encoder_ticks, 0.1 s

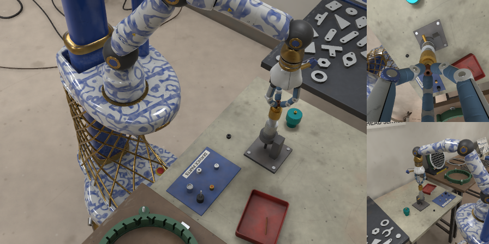R joints -32 27 1 79 0 74 72, 485 276 255, -1 0 -100, 78 -62 -1, 11, tips 0 -13 146, 12 7 147, -12 7 147. Torso joints 499. Base. Camera 983 -476 1213, -49 39 -78, 60 80 2
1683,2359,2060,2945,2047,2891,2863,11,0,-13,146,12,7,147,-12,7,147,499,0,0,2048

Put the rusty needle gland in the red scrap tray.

1690,2358,2053,2911,2050,2926,2872,0,0,-7,143,1,0,140,0,1,140,499,0,0,2048
